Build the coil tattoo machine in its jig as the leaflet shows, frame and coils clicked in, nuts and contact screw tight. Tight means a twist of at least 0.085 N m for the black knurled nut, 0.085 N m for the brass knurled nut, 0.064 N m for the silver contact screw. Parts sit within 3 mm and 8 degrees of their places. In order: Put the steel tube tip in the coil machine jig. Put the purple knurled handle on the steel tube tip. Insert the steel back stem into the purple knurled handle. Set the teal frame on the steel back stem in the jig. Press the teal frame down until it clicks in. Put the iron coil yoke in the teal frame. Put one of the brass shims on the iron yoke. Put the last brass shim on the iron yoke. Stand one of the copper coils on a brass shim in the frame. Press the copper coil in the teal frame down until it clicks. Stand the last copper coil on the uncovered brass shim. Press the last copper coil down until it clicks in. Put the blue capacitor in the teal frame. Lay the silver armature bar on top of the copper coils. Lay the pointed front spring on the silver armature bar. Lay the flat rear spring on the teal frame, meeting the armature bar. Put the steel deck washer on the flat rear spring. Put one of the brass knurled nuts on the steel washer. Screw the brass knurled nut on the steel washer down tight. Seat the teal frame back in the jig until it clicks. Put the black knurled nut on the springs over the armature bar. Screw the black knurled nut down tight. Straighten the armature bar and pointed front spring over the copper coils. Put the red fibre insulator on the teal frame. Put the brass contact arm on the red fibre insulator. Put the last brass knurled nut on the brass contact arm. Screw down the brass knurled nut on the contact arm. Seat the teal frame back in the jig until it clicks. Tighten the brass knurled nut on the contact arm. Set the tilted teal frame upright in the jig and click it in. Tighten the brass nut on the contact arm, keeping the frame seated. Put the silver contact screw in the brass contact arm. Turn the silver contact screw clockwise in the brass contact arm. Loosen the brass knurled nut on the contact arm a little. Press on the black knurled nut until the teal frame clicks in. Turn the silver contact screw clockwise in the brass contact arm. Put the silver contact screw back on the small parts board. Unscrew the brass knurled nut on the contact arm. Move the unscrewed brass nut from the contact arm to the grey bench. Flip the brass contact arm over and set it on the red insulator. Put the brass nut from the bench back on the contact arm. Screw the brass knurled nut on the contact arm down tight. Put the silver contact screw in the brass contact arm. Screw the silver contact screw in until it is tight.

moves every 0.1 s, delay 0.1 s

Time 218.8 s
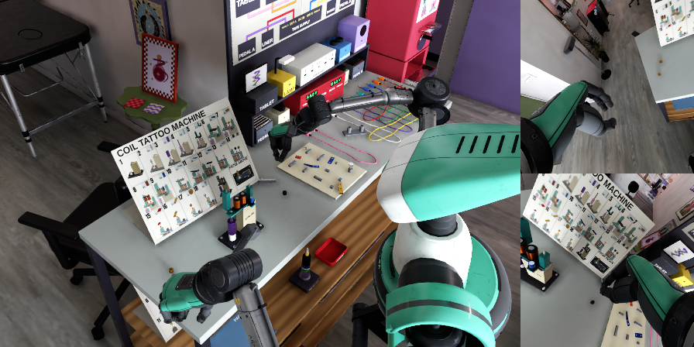C541 R510718525496600494417500555000t515540625i517551625m506544572r490540564l479539558e617670536 L466687372501600499593499463022t515471624i524435625m506435626r490460566l479460559e524689305

R496522521502481500500t500504499i500499500m500500499l500501499
R496523520502481500500t500505498i500498499m500500499
R496522520502481500500t501506498i501496499m500500499r500500499l500500499
R496522520501481500500m500500498r500500499
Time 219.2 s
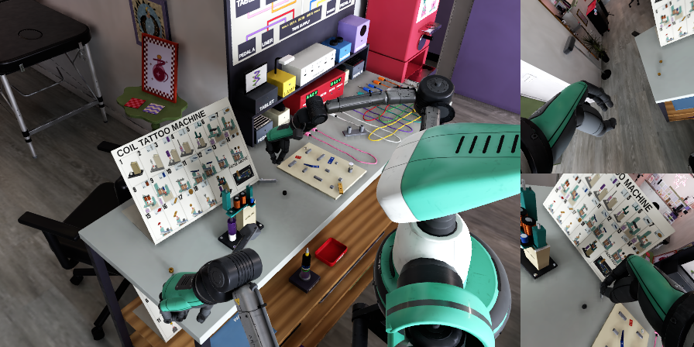C541 R509726533497600495406499534000t514540624i517551625m506544571r490541563l478540557e618669535 L466687372501600499593499463022t515471624i524435625m506435626r490460566l479460559e524689305

R496522520501481500500t500504499i500499500m500500499
R496523520502481500500t500505498i500497499m500500499
R496522520502481500500m500500499r500501499l501501499
R495522520502480500500t501505498
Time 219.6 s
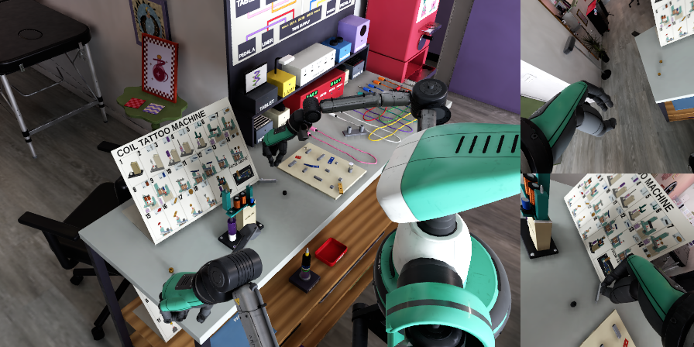C541 R507737542499600497400500505000t514540624i517551626m506544570r490541562l479540556e615674537 L466687372501600499593499463022t515471624i524435625m506435626r490460566l479460559e524689305

R495522520502480500500m500500499r500500499
R496522519502481500500i501498499m500500499r500500499l500500499
R497521518502482500500
R498520514501486500500t500504498
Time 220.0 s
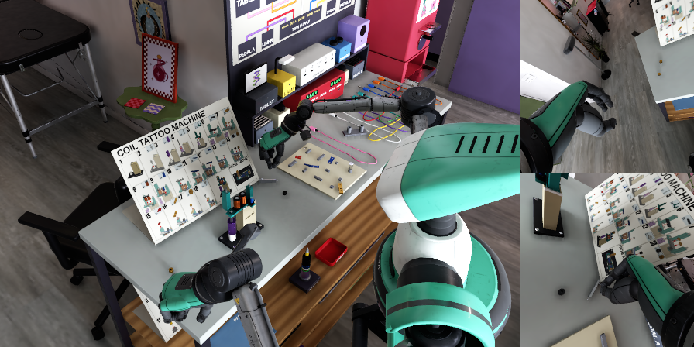C541 R506745549500600499402500482000t514540624i518550625m506544569r490541561l479540555e611680539 L466687372501600499593499463022t515471624i524435625m506435626r490460566l479460559e524689305

R498519509501491500500t500503499i499501500m500500501r500500501l500500501
R499513505i499501500m500500502r500500502l500499502
Ri500501500
R501500500500499500500
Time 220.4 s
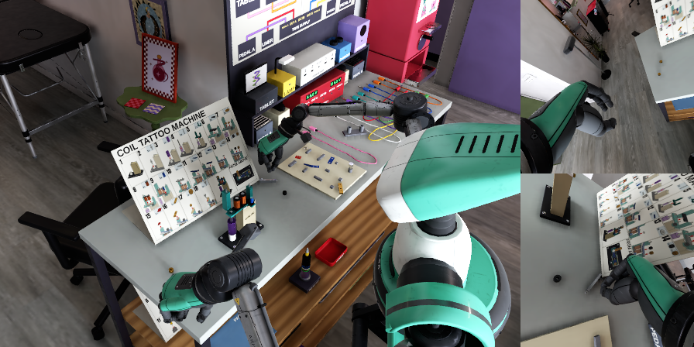C541 R505751552500600500404500471000t514539624i518550625m506544570r490541562l478540556e606685540 L466687372501600499593499463022t515471624i524435625m506435626r490460566l479460559e524689305

Rl501500500
hold
R500500500
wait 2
Ri500502500
R500504500m500500501
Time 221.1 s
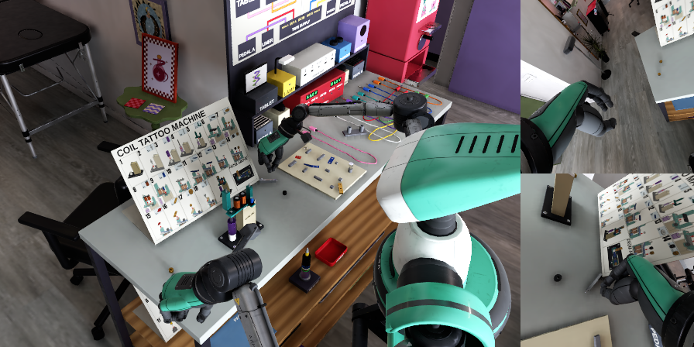C541 R505751552501600500405500470000t514539624i518550625m506544570r490541563l479540557e606686540 L466687372501600499593499463022t515471624i524435625m506435626r490460566l479460559e524689305

R500512500
R500517499501501499500
R500514498t500503498
R500507496
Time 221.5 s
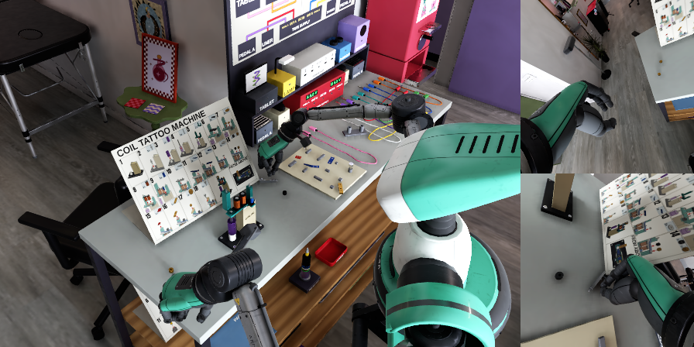C541 R505756552501600500404501471000t514539624i518550625m506544571r490541563l479540557e605687540 L466687372501600499593499463022t515471624i524435625m506435626r490460566l479460559e524689305

R501502495t500504499i500501500
R501500494t500505499i500500499m500500499r500500499
R501499494m500500498l500500499
R502499496i500501500
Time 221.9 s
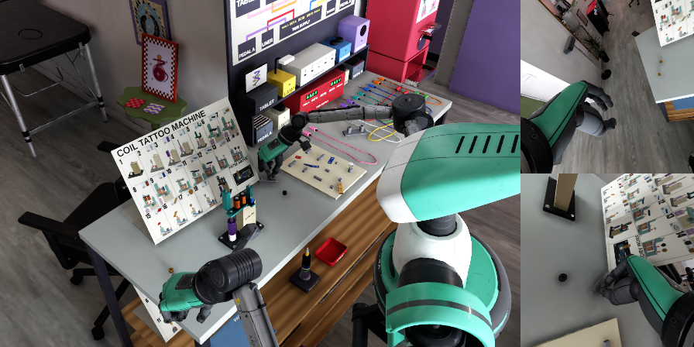C541 R506757550501600500404501471000t514539624i518549625m506544571r490541562l479539557e606686540 L466687372501600499593499463022t515471624i524435625m506435626r490460566l479460559e524689305

R504499499t501504498r500500499
R506500502
R508500505
R507500505
